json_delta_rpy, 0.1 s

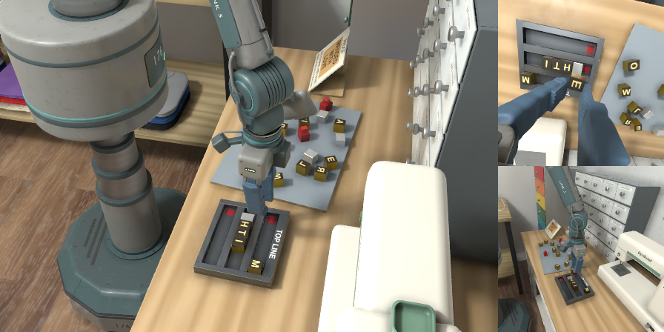R 439 -388 844, 1 0 -100, 26 96 1, 23. Camera 489 -1059 1581, -8 71 -70, 100 9 -2

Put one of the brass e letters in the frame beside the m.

{"arm": {"position": {"x": -1.6, "y": -9.7, "z": -0.2}, "rotation": {"roll": 0.1, "pitch": 0.1, "yaw": 12.1}, "grip": 0.00}}
